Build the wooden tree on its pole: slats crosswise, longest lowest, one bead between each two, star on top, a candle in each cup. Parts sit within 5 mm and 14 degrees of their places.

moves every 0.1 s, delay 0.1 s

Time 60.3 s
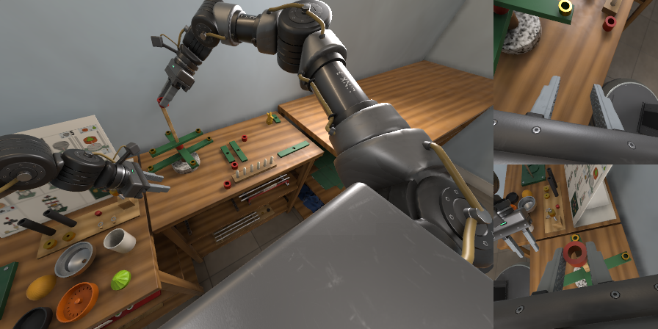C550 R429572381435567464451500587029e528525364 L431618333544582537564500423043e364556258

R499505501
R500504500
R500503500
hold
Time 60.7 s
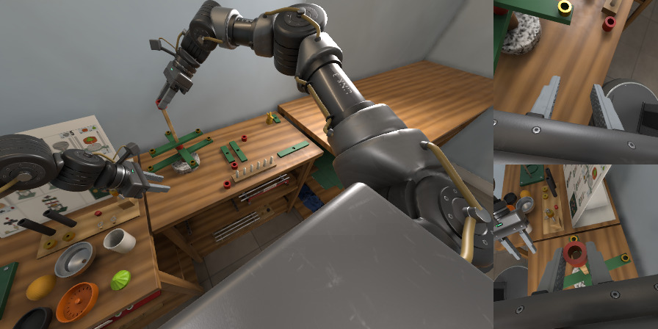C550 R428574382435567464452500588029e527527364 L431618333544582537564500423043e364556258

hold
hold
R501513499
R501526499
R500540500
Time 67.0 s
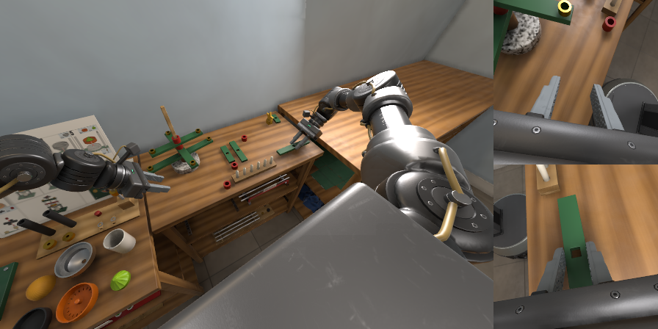C550 R555639404437571468456501590029e593554362 L431618333544582537564500423043e364556258

R447467489500517500500
R444466489500518500500
R441464488500519501500
R441464489500519501500
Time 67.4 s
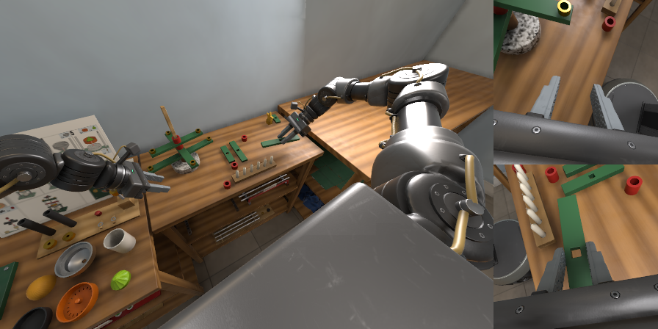C550 R533626400432571484478501598029e606549354 L431618333544582537564500423043e364556258

R441465489500520501500
R441465489500520501500
R442465488500520500500
R442465488500519500500e483484511
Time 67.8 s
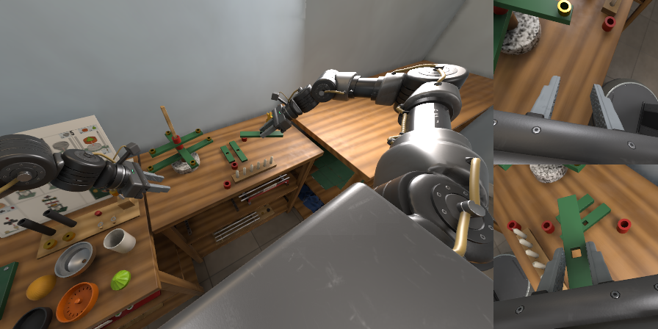C550 R510612395430571504505500600029e607548353 L432618333544582537564500423043e364556258

R442465488500519500500
R443466489500519500500
R443466488500520500500
R443466488500520501500
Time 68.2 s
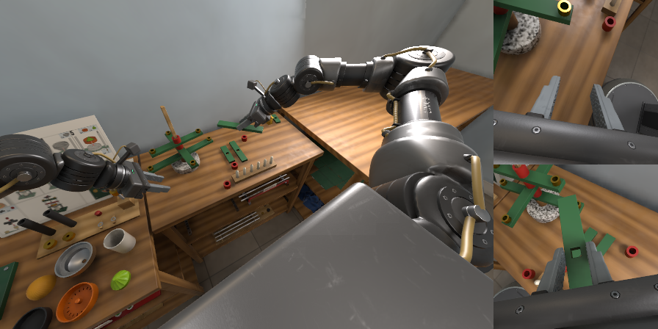C550 R487599391433571522532500595029e593539361 L431618333544582537564500423043e364556258

R444466488500519501500e437464516
R443465488500519500500
R443466488500520499500
R443466487500520500500
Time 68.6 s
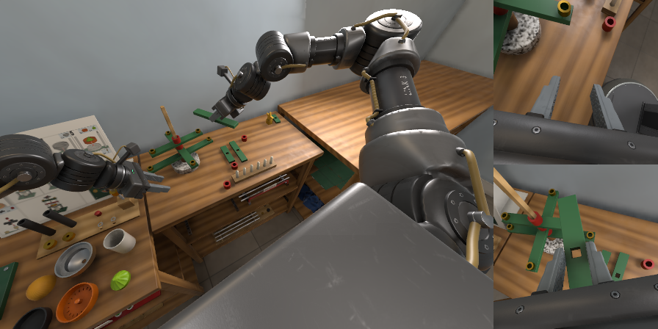C550 R464585386441571539555500583029e565524365 L431618333544582537564500423043e364556258

R445466488501520500500
R449468488501518500500
R460474490500515500500
R471482492500511500500e455480481
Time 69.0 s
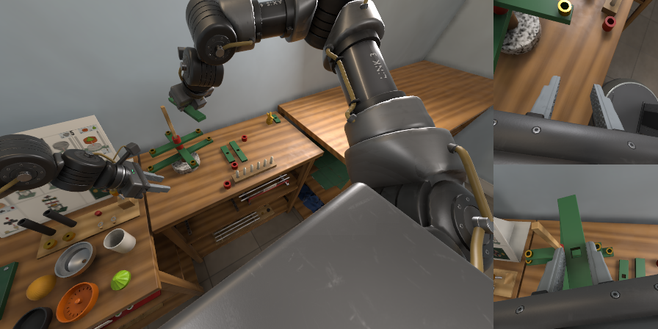C550 R443572381454571553575500566029e535510359 L432618333544582537564500423043e364556258

R486490497e477488488
R496496499500502501500
hold
hold
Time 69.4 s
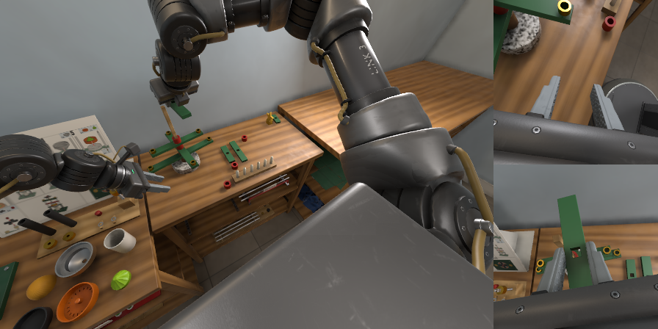C550 R441570381455571555577500563029e529507356 L432618333544582537564500423043e364556258

hold
R488502502
R478503504500500499500
R472504505
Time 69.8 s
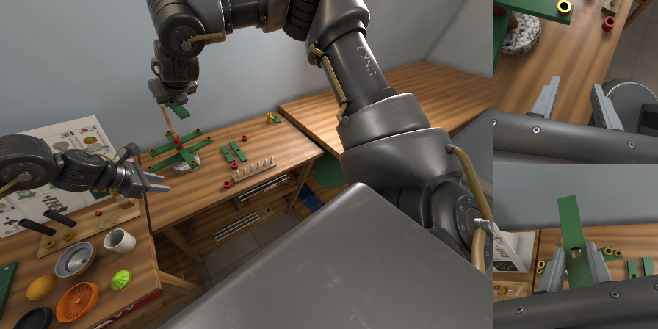C550 R437571382455571554577500564029e525509356 L431618333544582537564500423043e363556258

R473503504
R482504502
R492504501
R499505500
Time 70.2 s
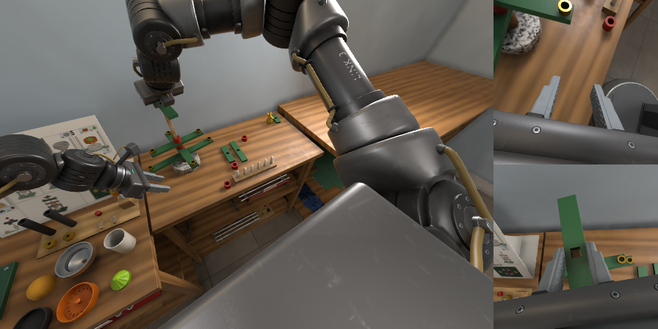C550 R429573383456571554577500563029e519511354 L432618333544582537564500423043e364556258

R500504500
R500503500
hold
hold
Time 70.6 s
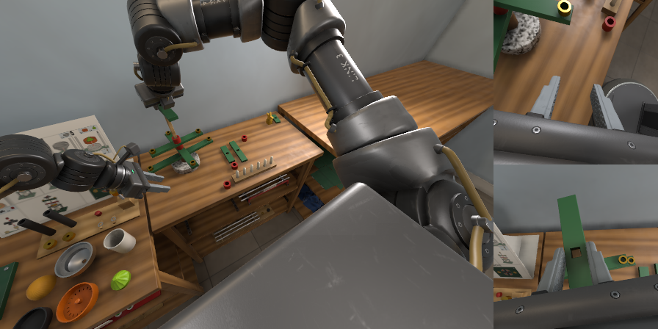C550 R429574383455571554577500564029e518511354 L432618333544582537564500423043e364556258

hold
R501514500
R501529500
R501545500
R500551500
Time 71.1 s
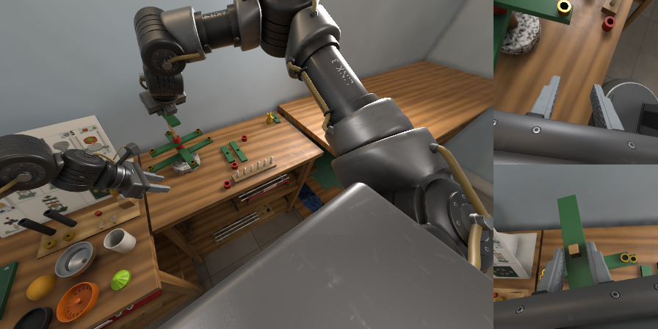C550 R429584383455571554577500564029e517517357 L432618333544582537564500423043e364556258

R501553500e492530508
R501549500e492528506
R501537500e494521504
R501525500
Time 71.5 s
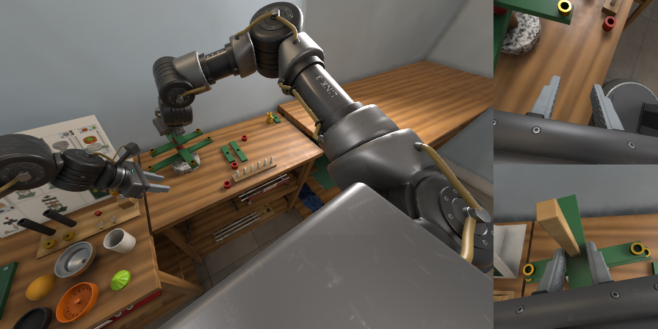C550 R429603383455571554577500564029e515528360 L432618333544582537564500423043e364556258

R501512500
hold
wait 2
R501500500500501500514
R502499499500501500523
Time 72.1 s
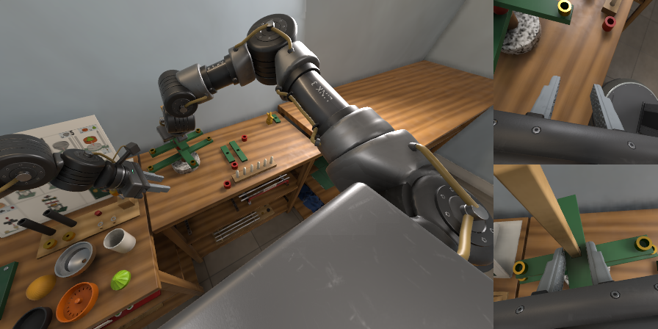C550 R429606383455571554577500564029e514530360 L432618333544582537564500423043e364556258

R508493496
R516486494 L502500500500500501509
R527487502499499499500 L510503503
R538492514498498498500 L522507507
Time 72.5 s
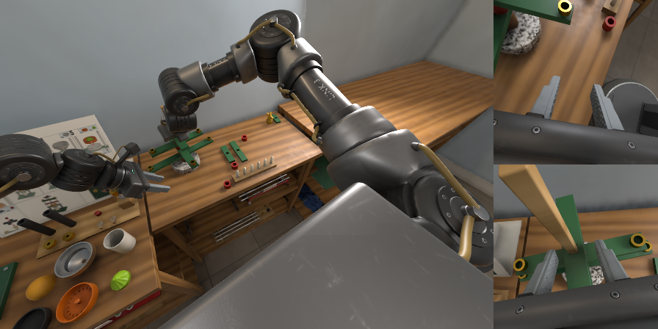C550 R433603381456571555578500563052e519527361 L432618333544582537564500423045e365556259

R549499526496498497500 L536513514499499500500
R555501530496498497500 L547516518499498501500
R558502527496498497500e560500510 L553518519499497501500
R556503520497499497500 L554518519500497501500
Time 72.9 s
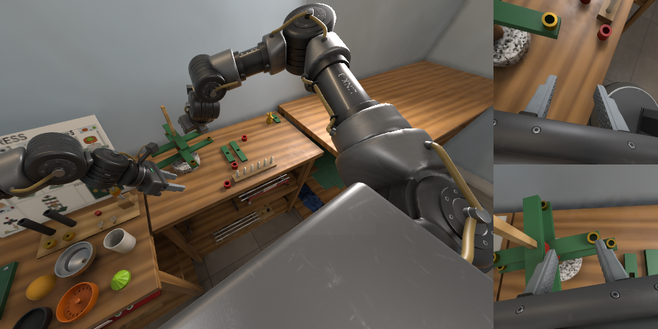C550 R453602391457575550576500565052e542527366 L447623338543583537565500424052e375560272

R552511519497499497500 L553518518500498501500
R548522523497499497500 L553518518500498501500
R544533531497499497500 L552519519
R540538535497498498500e534524502 L548517518500498500500
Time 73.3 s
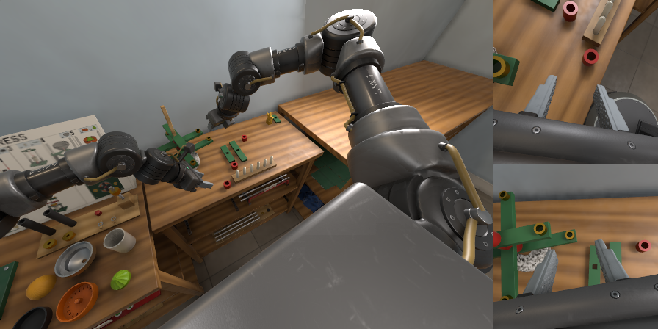C550 R475610401460579546575500567052e561533368 L471631347540583537568500426052e393565286

R536540537497498498500 L537513513500498500500
R534540537497498497500 L525508508500498501500
R532539536497499497500 L512505504
R530537535498499498500 L504501502500500500500
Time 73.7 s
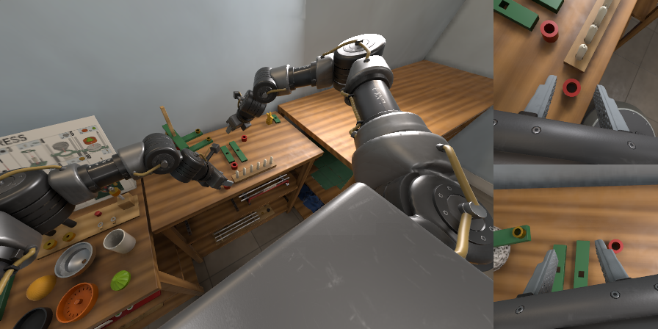C550 R487624414461582542573500568052e569543369 L482636351539584538569500428052e404568291

R524530529499499499500 L500500500
R517521520499499499500
R508509509
hold
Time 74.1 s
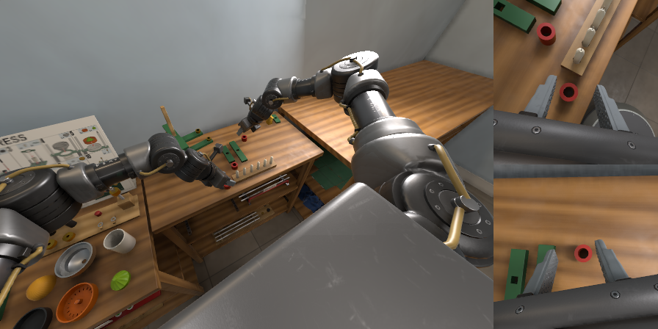C550 R496635425462584539572500569052e570549369 L482636351539584538569500428052e404568291

R500500500
hold
hold
R499508500
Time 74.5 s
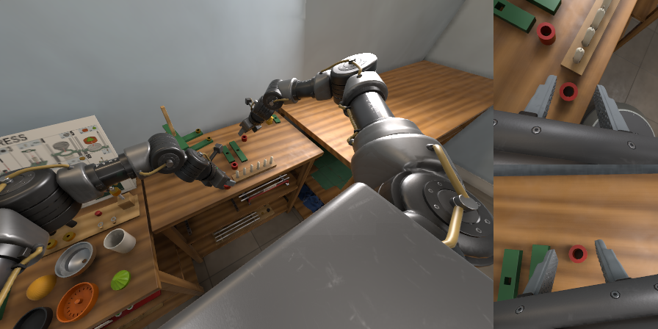C550 R497636425462584539572500569052e571549369 L482636351539584538569500428052e404568291

R498517500
R499524500
R500524500
R500518500
